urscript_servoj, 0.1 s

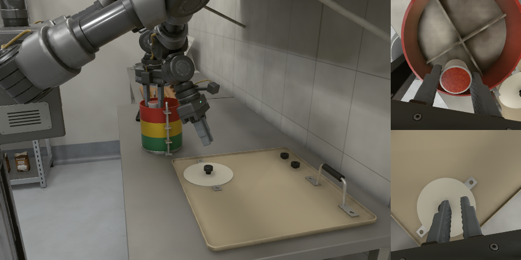R joints 122 22 -128 126 -71 -5 48, 496 -264 135, 31 -26 -92, -66 -75 0, 16. L joints 118 4 -104 111 -69 21 60, 426 20 176, 1 0 -100, 66 -75 0, 41. Torso joints 726. Base. Camera 133 -1055 484, 36 87 -35, 92 -38 0
servoj([2.1359, 0.3894, -2.2307, 2.2020, -1.2438, -0.0919, 0.8345]) # right
rq_move(219) # right
servoj([2.0582, 0.0633, -1.8082, 1.9399, -1.2015, 0.3750, 1.0443]) # left
rq_move(160) # left
set_torso([0.726])
set_base([0.000, 0.000, 0.0000])

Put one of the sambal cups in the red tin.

servoj([2.1365, 0.3900, -2.2308, 2.2038, -1.2439, -0.0925, 0.8358]) # right
servoj([2.0172, 0.0548, -1.8274, 1.9468, -1.1920, 0.3243, 1.0522]) # left
rq_move(164) # left
set_base([0.000, 0.000, 0.0002])
